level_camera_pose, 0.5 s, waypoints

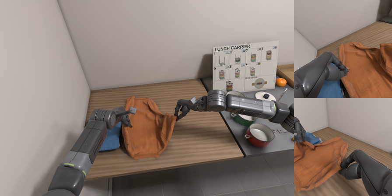R 116 646 528, -44 88 -18, -38 0 93, 0, tips 14 39 125, 22 47 125, 7 48 126, -10 43 56, -22 42 51. L -118 633 490, 27 96 7, 14 3 -99, 0, tips 14 -41 125, 22 -45 124, 7 -53 126, -10 -43 56, -22 -42 51. Base. Camera 764, -3 69 72, 100 4 0
R529662382456588482462500593000t500500500i500500500m500500500r500500500l500500500 L470658373527596507514503401000t500500500i500500500m500500500r500500500l500500500 B500500500

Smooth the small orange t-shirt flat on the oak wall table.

R529661382t503525490i498490496m497490494 L482659374526596507512504401000t503477491i498506498m498511494l501501501
